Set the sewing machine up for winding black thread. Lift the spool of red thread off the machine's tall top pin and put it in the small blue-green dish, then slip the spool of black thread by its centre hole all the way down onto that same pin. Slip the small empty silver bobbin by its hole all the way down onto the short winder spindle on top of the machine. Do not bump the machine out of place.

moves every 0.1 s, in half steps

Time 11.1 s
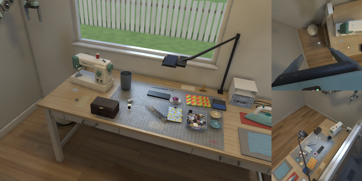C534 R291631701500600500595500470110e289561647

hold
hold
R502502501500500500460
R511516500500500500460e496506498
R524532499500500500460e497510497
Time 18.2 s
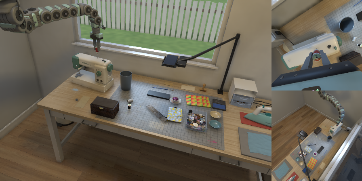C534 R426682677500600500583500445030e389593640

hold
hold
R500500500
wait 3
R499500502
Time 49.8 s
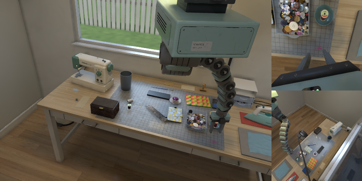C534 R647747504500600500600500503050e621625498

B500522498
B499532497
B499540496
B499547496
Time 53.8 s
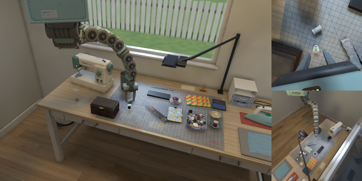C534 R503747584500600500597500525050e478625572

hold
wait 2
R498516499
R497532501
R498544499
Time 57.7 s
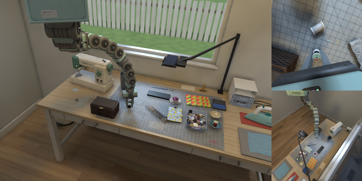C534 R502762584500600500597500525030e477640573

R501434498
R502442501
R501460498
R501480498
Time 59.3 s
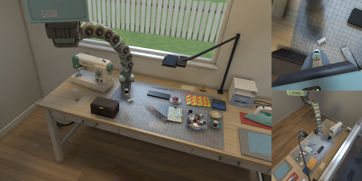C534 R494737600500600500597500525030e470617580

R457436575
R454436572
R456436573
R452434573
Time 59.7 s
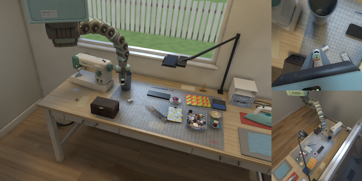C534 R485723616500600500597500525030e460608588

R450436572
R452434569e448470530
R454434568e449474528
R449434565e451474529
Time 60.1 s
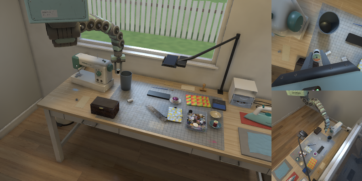C534 R476710629500600500597500525030e449601594

R452432569e447488528
R449432565e448498526
R447432564
R450434562
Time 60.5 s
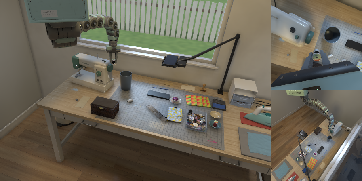C534 R464693645501600500597499525030e439598600

R453440554
R462450545
R474466530
R489482517
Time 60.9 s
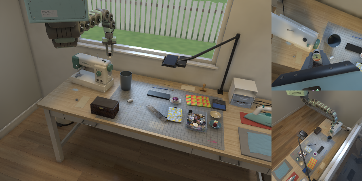C534 R456683655501600500597499525030e435595605

R494494504
hold
hold
hold
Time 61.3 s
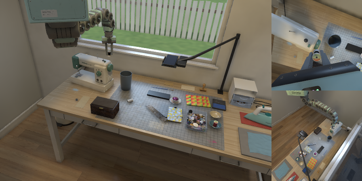C534 R455682655500600500597500525030e435595606

B501500501
B509496511
R499500502 B522490527
B535485541
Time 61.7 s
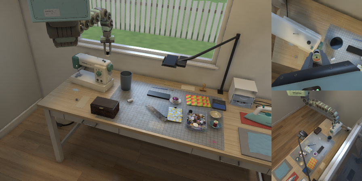C534 R448682661500600500596500528030e431595610

B540484546
B535486541
B523490527
hold
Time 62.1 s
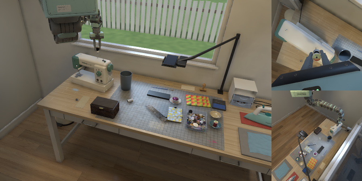C534 R427682677500600500592500539030e414595625

hold
hold
hold
hold
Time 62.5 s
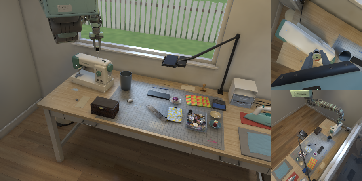C534 R426682677500600500592500539030e415595625

hold
hold
hold
R500502500
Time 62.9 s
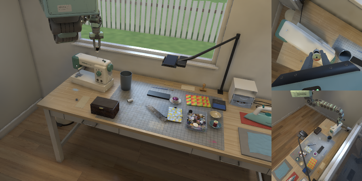C534 R426682677500600500592500539030e415595625

R499510502
R499520502
R500524500
R501522498
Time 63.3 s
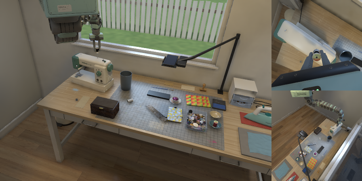C534 R426685678500600500592500539030e415597626

R500528500
R500538500
R502544501
R500544500
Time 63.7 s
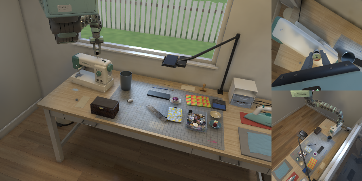C534 R426693677500600499592500539030e416602626

R501536503
R499526502
hold
R500504500
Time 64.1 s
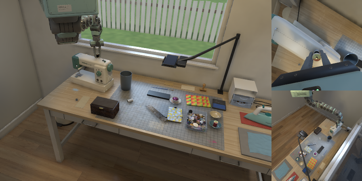C534 R426698677500600500592500539030e417606626

hold
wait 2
R500504500500500500515
hold
hold
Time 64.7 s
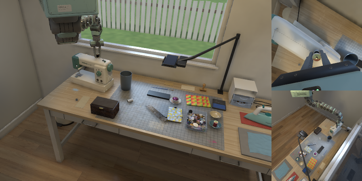C534 R426698677500600500592500539030e417606626

hold
hold
hold
R500496500
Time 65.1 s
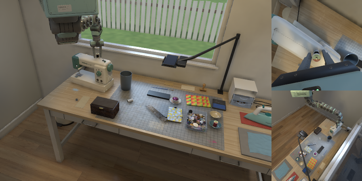C534 R426699678500600500592500539045e417607626

R500480500
R500460500
R497438501
R496430500500500500493
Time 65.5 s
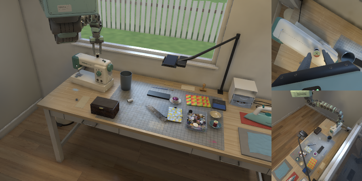C534 R426691677500600500592500539045e416601626

R481450494
R462478486
R438502478
R418518472
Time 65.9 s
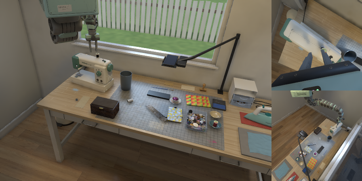C534 R418685675500600500592500539038e408594623

R408532461e420536462
R409538453e421544451
R416544447
R418546448e440502462
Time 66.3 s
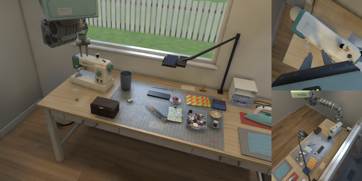C534 R397694665500600500592500539038e392600614

R427560446e450504468
R440572447
R457584443
R469584444
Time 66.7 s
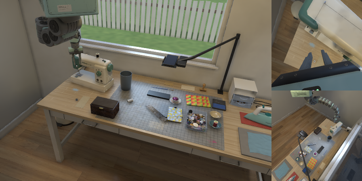C534 R386707655500600500592500539038e383604608

R487588438e502522490
R496586438e514516497
R499584436
R506584435
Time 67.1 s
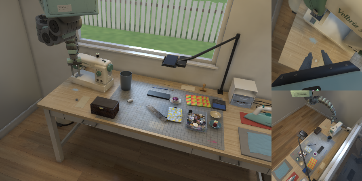C534 R384728639500600500592500539038e384610606

R508586434
R509586438
R507582438e501556487
R508572445e501550487
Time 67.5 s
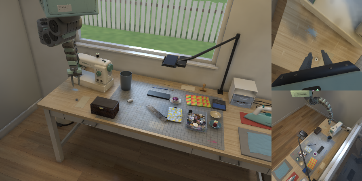C534 R386746626501600500592500539038e385621603

R502554455e498540488
R503536471e497528486
R500516489e497512488
hold
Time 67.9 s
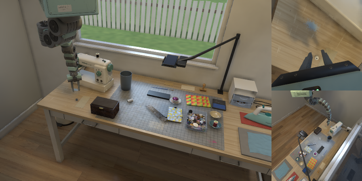C534 R386753621500600500592500539038e384627600

hold
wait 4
R499500502
hold
hold
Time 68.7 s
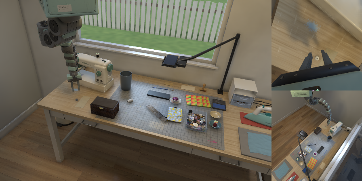C534 R386753621500600500592500539038e383627601

hold
hold
B498500501
B489498504
B476495510
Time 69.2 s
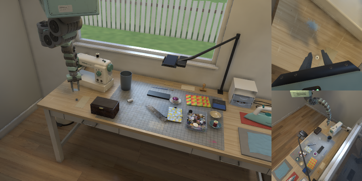C534 R386753620500600500592500540038e384627599

B467493514
B469493513
B481496508
hold
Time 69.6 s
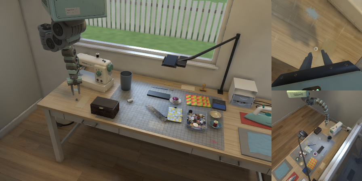C534 R390753608500600500590500543038e388627588

hold
hold
hold
hold
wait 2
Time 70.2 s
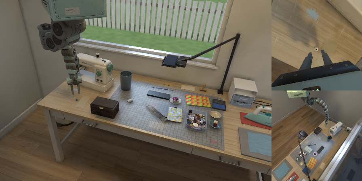C534 R389753609500600500590500543038e388627588

hold
R500518500e494518498
R499538502e487542495
R500552500e484558487
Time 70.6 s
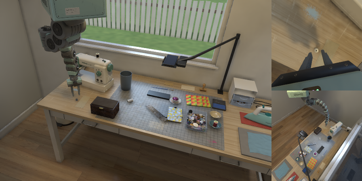C534 R389758609500600500590500543038e386632587

R499556497e485568474
R498550499e488564471
R498540499
R499530502
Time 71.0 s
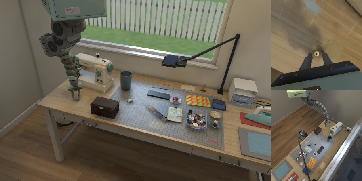C534 R389767608500600499590500543038e384645583

R499520502
R501512498
hold
hold
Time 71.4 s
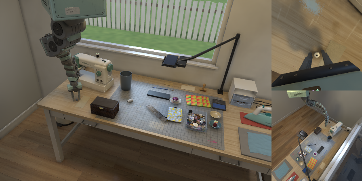C534 R388769609501600500590499543038e384647582

hold
hold
R503502497
R502500496
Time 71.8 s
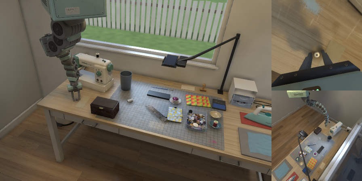C534 R388769609501600500590499543038e384647582

R501500498499500502493
hold
hold
hold
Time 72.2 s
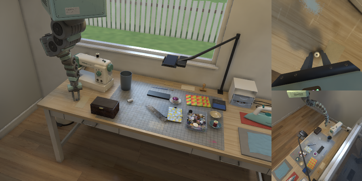C534 R388769609500600500590500543031e384646582

R500500500500500500493
hold
R500500500500500500493
hold
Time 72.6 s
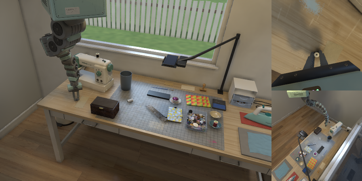C534 R388769609500600500590500543020e384646582

R500500500500500500493
hold
R502490501
R502474501
R499452502
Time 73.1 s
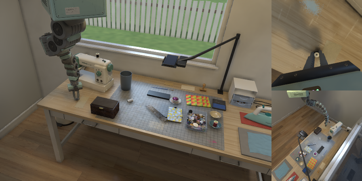C534 R389768608500600500590500543019e384644583

R497434503
R496434498
R500450496
R503470499
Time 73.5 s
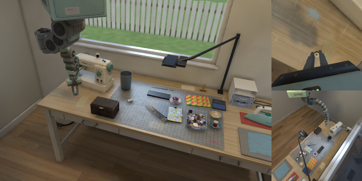C534 R388754608499600500590500543019e385631583

hold
R499498502
hold
hold
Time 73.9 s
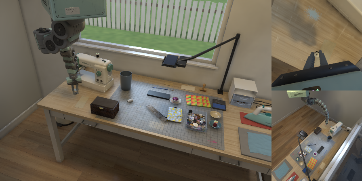C534 R388753609500600500590500543019e384630582

hold
R503486512500500500490e509486515
R508470527e518470525
R512448549e526454537
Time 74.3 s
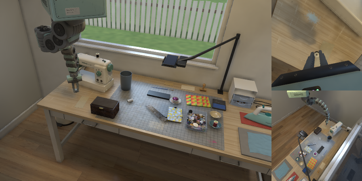C534 R389750611500600500590500543019e386627585

R516434559e530444543
R518422566e532436542
R519418562e529436534
R521418563
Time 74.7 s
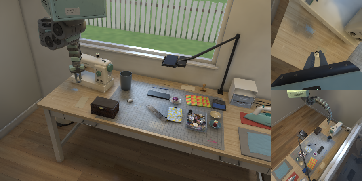C534 R393731626500600501590500543019e393614592

R520418565
R520418565
R522418566
R530420563
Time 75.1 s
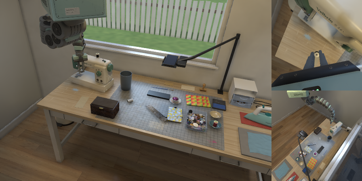C534 R399714640500600500590500543019e396604597

R539420558e517472520
R547424552e521480517
R557430550e531480524
R565438551
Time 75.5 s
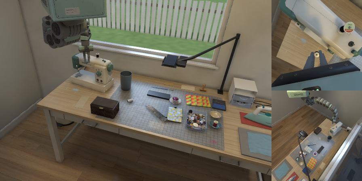C534 R410698651500600500590500543019e402598602

R572448550
R583460550
R589474551
R591488542
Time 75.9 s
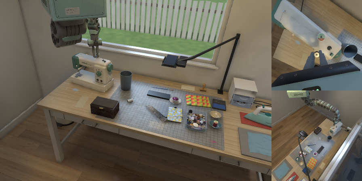C534 R428690662501600500590500543019e414597610

R582496537
R563500526e557506524
R541502517
R518502508
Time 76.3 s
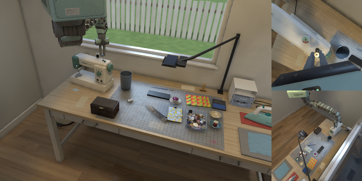C534 R440690666500600500590500543019e427600615

R506502502
hold
hold
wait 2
R502512501
